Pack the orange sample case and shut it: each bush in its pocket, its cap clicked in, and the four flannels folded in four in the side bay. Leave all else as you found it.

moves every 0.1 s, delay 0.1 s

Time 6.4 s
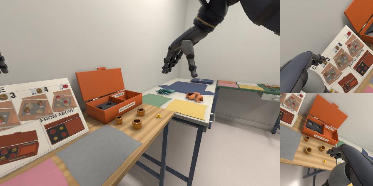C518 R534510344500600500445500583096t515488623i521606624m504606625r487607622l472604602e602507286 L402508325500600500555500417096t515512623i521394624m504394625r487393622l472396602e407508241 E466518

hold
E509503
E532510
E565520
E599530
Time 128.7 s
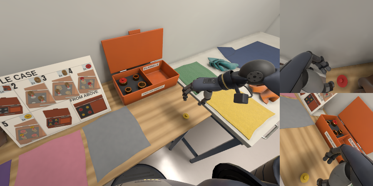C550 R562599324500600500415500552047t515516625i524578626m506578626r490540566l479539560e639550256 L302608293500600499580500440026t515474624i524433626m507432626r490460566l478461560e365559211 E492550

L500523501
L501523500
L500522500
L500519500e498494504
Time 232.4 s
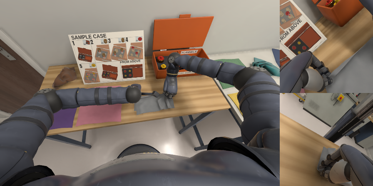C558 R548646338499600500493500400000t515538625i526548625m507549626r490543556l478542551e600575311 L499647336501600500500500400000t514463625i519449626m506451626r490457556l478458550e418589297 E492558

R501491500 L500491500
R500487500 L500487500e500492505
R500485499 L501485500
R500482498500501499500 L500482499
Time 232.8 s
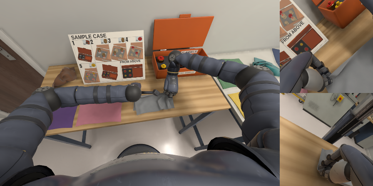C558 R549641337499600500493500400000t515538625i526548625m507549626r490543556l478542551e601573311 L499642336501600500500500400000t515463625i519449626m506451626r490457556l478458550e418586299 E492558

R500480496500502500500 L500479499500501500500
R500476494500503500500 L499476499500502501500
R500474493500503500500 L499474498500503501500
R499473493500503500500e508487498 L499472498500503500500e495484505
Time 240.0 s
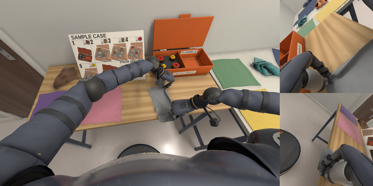C558 R550644302500600500400500496000t516539625i526548625m507549626r490543556l478542551e635559271 L543644353500600500401500490000t516462625i519449626m506452626r490457556l478458550e458581305 E492558

R504502498 L504502499
R505503498 L505502498
R505502498 L504502498
L503501499
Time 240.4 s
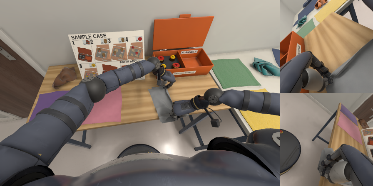C558 R552645301500600500400500496000t516539625i526548625m507549626r490543556l478542551e635559270 L545645352500600500401500490000t516462625i519449626m506452626r490457556l478458550e459581305 E492558

hold
L500500500
hold
Rt503531486i494489495 Lt503470486
Rt502521491i496497498m499493494r500499502l500499501 Lt502480492i502509496m500506495r500501502l500501501
Rt500500497i499510500m500510498r500498506l501498505 Lt500500498i504494500m501489499r500502506l501501503
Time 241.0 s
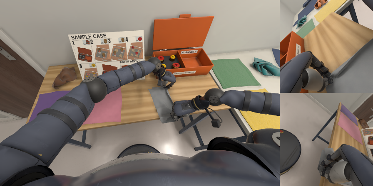C558 R552645301500600500400500496000t515539625i524549625m507550626r490542556l478542551e635558270 L545645352500600500401500490000t516462625i519449626m506451626r490457556l478458551e460582305 E492558

R500500500t500485499i501523501m500522500l501497506 Lt499514499i503486499m501478500r500501506l501503506
Rt499480500i500518501m500521500l501498507 Lt498518500i502480500m500479500r500501505l501502507
Rt500481501i499516500m500515500r500500502 Lt499517501i502483500m500484500
Rt500492500i499505499m500505499r500500502l500500502 Lt500507500i501491500m500494499r500500502
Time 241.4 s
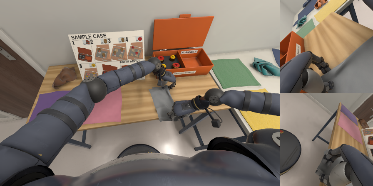C558 R552645301500600500400500496033t515523624i524570626m507572625r490541562l479539558e635558269 L545645352500600500401500490033t515477624i523430625m507429625r490459563l479461558e460581305 E492558

Rt500499500r500500502l500500501 Lt500501500m500499500r500500502l500500502
Rm500499500r500500502 Lr500500502
Rr500500502
Rr500500502 Lr500501501
Lr500501501
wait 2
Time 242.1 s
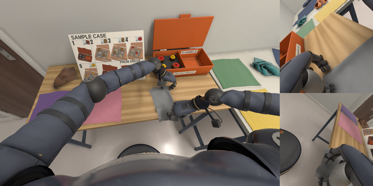C558 R552645301500600500400500496035t515522624i524572625m507572625r490541566l479539559e635558269 L545645352500600500401500490035t515478624i524428625m507428625r490460566l479461560e460582305 E492558

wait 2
Re500504497
hold
Re500507495
hold
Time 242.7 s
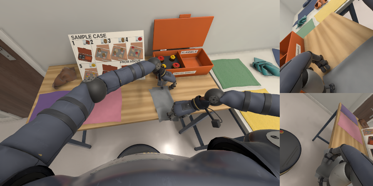C558 R552645302500600500400500496035t515522624i524572625m507572625r490541566l479539559e635560268 L545645352500600500401500490035t515478624i524428625m507428625r490460566l479461560e460582305 E492558

Re500508494
hold
Re501507493
hold
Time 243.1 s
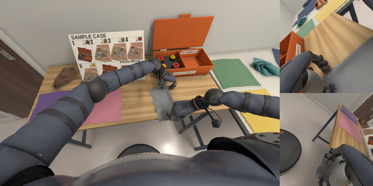C558 R552645302500600500400500496035t515522624i524572625m507572625r490541566l479539559e636563266 L545645352500600500401500490035t515478624i524428625m507428625r490460566l479461560e460582305 E492558

Re500509493
Re500510492
Re499511492
Re499511492
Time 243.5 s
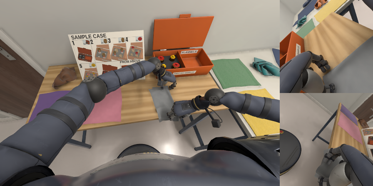C558 R552645301499600500400499496035t515522624i524572625m507572625r490541566l479539559e636567263 L545645352500600500401500490035t515478624i524428625m507428625r490460566l479461560e460581305 E492558

Re499513490
Re498514490
Re497516488
Re496520486
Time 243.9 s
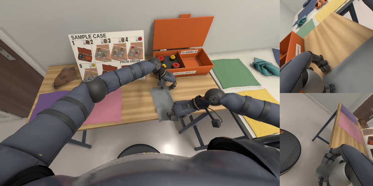C558 R552645301499600500400499496035t515522624i524572625m507572625r490541566l479539559e635573258 L545645352500600500401500490035t515478624i524428625m507428625r490460566l479461560e460582305 E492558

Re494524483
Rt500497500i500503500m500503500e492526483
R500495500t500492500i500507500m500508500e495515489 L499495500
R500489500t500493500e500501497 L499489500
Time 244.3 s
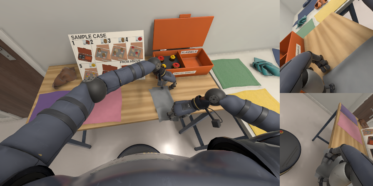C558 R552644301499600500400499497041t515519624i524575625m507575625r490541566l479539559e632581252 L545644352500600500401500490035t515478624i524428625m507428625r490460566l479461560e459581305 E492558

R499485500 L499484500
R499484499500501500500 L499483500e494489505
R500485499500503501500 L497484499e491489505
R500488498500505502500 L493485497
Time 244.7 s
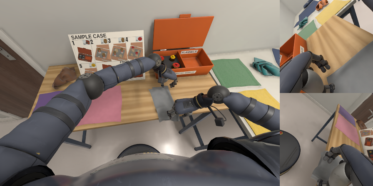C558 R552638301499600500400499498050t515515624i524579625m507580625r490541566l479539559e634577252 L545638352500600500401500490035t515478624i524428625m507428625r490460566l479461560e457577307 E492558

R499492497501508504500 L488487495
R498496496502510506500 L484489494499499500500
R497498495502513507500 L480490493
R497498494502514507500 L478489492500499500500
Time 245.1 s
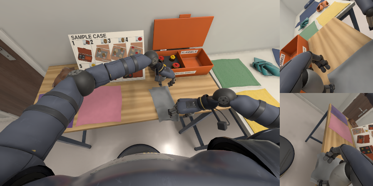C558 R551636300491600503401491513050t515515624i524579625m507580625r490541566l479539559e636572246 L538633349500600500401500489035t515478624i524428625m507428625r490460566l479461560e447576308 E492558

R498498493503515507500 L478489491
R499498493503516508500 L478489491
R499498494502516508500 L477489491e473492500
R498498494502515507500 L477489491499499500500
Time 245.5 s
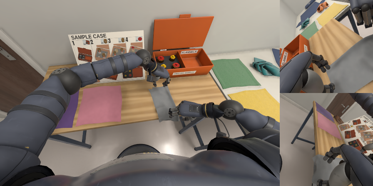C558 R550635298481598509408479534050t515515624i524579625m507580625r490541566l479539559e632577228 L529628346500600500401500488035t515478624i524428625m507428625r490460566l479461560e435573309 E492558

R497499495503515507500 L477490491
R497499494504515507500e485503464 L476491490
R497499494504516506500e483503464 L475492490500501500500
R497500494504516505500e477507462 L474493489
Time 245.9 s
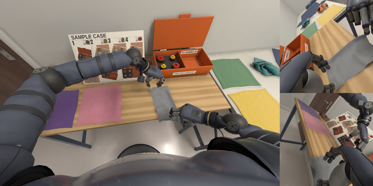C558 R549634295475595519421468553050t515515624i524579625m507580625r490541566l479539559e626579212 L519624342500600500401500488035t515478624i524428625m507428625r490460566l479461560e423571307 E492558

R496501495504516505500e470512459 L474495489500502500500
R496502496505515505500e465512460 L473496489
R496503496505516505500e461511461 L472498488499503500500
R496503496505516504500e458509463 L472498487499503500500
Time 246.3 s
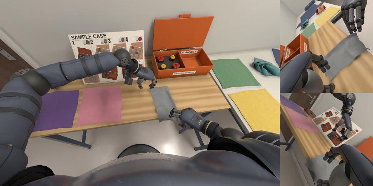C558 R547635294474591532438459567050t515515624i524579625m507580625r490541566l479539559e611584195 L507623337500600500400500490035t515478624i524428625m507428625r490460566l479461560e412570303 E492558

R495503496506516504500e455508465 L472499487500503500500
R495504496506516503500e454505468 L471500487500503500500
R495504496505516503500e456502473 L471500487499504500500
R495504496505516503500e458499477 L471500487499504500500
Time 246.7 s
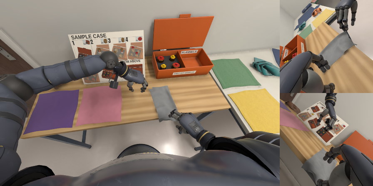C558 R546636293479587545457450576050t515515624i524579625m507580625r490541566l479539559e593586182 L495622331501600500400501495035t515478624i524428625m507428625r490460566l479461560e401570297 E492558

R494505496506516503500e460498481 L472501487500504500500
R494504498506515504500e461499484 L472501487500504501500
R493498501507511504500e489500495 L477500490
R497500499505509502500e527497509 L484500493499502500500
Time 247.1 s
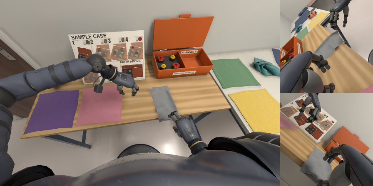C558 R543636293484581557477441577050t515515624i524579625m507580625r490541566l479539559e580586176 L484622326500600500400500500035t515478624i524428625m507428625r490460566l479461560e392569290 E492558

R501506497500507500500e534498512 L490500495
R502508497499506500500e516501507 L492500496500501500500
R499503498501506501500e503502502 L489499495500502500500
R496501498503507502500 L486500494
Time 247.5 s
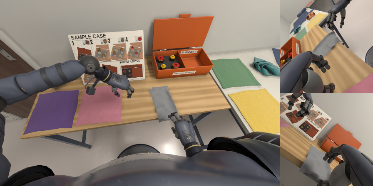C558 R543638292489580559485440579050t515515624i524579625m507580625r490541566l479539559e588585179 L479622324501600500400501503035t515478624i524428625m507428625r490460566l479461560e387569286 E492558

R497500499502505501500 L490500496
hold
R501500500
hold
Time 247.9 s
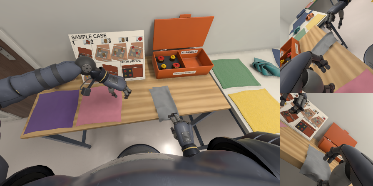C558 R543638292491579561489439578050t515515624i524579625m507580625r490541566l479539559e588586179 L477622323501600500400501503035t515478624i524428625m507428625r490460566l479461560e386569284 E492558

Rt500499500i500501500m500501500
R500504501502500500500t500495500i500505500m500505500
R501510503505500501500 L499500500
R502516505508500501500t500496500
